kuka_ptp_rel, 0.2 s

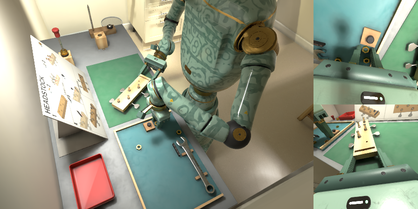R joints -5 37 -48 134 -15 -43 -125, 353 -64 25, 79 51 -34, 55 -84 0, 63. L joints 54 43 -60 114 107 -127 -71, 415 199 25, 0 1 -100, 6 -100 -1, 28. Torso joints 347. Base. Camera 642 603 751, -29 -54 -79, -90 42 5

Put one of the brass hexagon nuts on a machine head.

R: GRIP(52.9)
L: PTP_REL {A1 -0.24, A2 -0.17, A3 -0.02, A4 -0.39, A5 -0.32, A6 0.21, A7 -0.37}
L: GRIP(0.0)
